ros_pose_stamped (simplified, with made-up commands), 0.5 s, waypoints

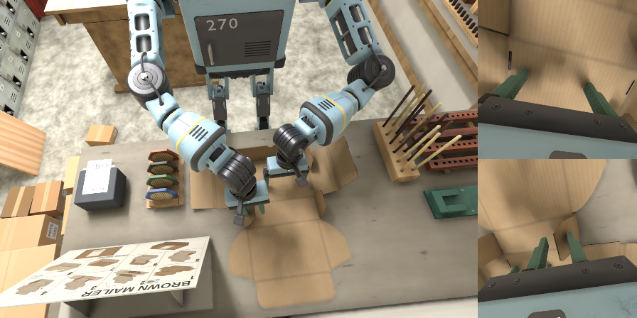R 602 -3 58, 16 20 -97, 4 -98 -19, 36. L 505 104 16, 16 1 -99, 5 -100 0, 106. Base. Camera 838 -39 840, -47 0 -89, 8 100 -4
right_pose: {position: {x: 0.6018, y: -0.0034, z: 0.0577}, orientation: {x: -0.992, y: -0.013, z: -0.083, w: 0.099}}
right_gripper: {position: 0.0356}
left_pose: {position: {x: 0.5047, y: 0.1039, z: 0.0160}, orientation: {x: -0.997, y: -0.026, z: -0.079, w: 0.002}}
left_gripper: {position: 0.1058}
base: {forward: 0.0000, left: 0.0000, turn_left: 0.000}

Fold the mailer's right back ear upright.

right_pose: {position: {x: 0.6022, y: 0.0152, z: 0.0296}, orientation: {x: -0.982, y: -0.006, z: -0.079, w: 0.171}}
left_pose: {position: {x: 0.5024, y: 0.1050, z: -0.0009}, orientation: {x: -0.997, y: -0.027, z: -0.074, w: 0.005}}
left_gripper: {position: 0.1061}
base: {forward: -0.0001, left: -0.0001, turn_left: 0.000}
